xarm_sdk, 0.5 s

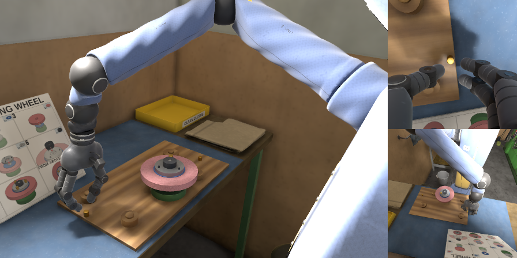R 721 131 66, 0 8 -100, 5 100 8, 24, tips 0 -24 177, 15 23 178, -15 22 178. Base. Camera 55 511 632, 56 -72 -42, -76 -64 7
arm.set_servo_cartesian([720.9, 131.5, 66.1, 175.7, -0.2, 177.3])
arm.set_gripper_position(135)
arm.move_thumb(0.0, -24.3, 176.7)
arm.move_index(15.2, 22.7, 177.7)
arm.move_middle(-15.2, 22.2, 177.8)
base.move(0.0, 0.0, 0.0)

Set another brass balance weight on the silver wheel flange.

arm.set_servo_cartesian([719.4, 128.9, 41.6, 175.6, -0.3, 177.3])
arm.set_gripper_position(137)
arm.move_thumb(0.0, -24.3, 176.5)
arm.move_index(15.2, 23.2, 178.2)
arm.move_middle(-15.2, 22.1, 177.8)
